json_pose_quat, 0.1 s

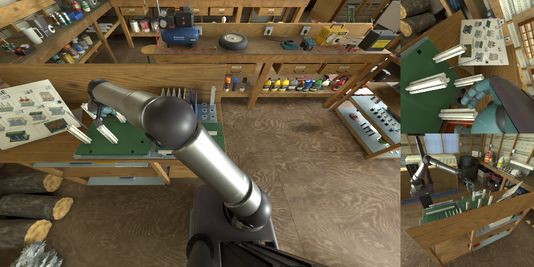R 455 597 241, 41 0 -91, 4 100 2, 36, tips 15 22 124, 24 72 125, 7 72 125, -10 41 66, -21 40 59. Base. Head 0 56. Camera 12 157 724, 56 0 -83, 0 -100 0
{"arm": {"position": [0.455, 0.597, 0.241], "rotation": [0.208, 0.022, 0.978, 0.005], "gripper": 0.036, "thumb": [0.015, 0.022, 0.124], "index": [0.024, 0.072, 0.125], "middle": [0.007, 0.072, 0.125], "ring": [-0.010, 0.041, 0.066], "little": [-0.021, 0.040, 0.059]}, "base": [0.000, 0.000, 0.000], "head": [0.000, 0.977]}

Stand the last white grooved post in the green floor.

{"arm": {"position": [0.488, 0.536, 0.240], "rotation": [0.200, 0.019, 0.980, 0.004], "thumb": [0.015, 0.021, 0.124], "ring": [-0.010, 0.041, 0.065]}}
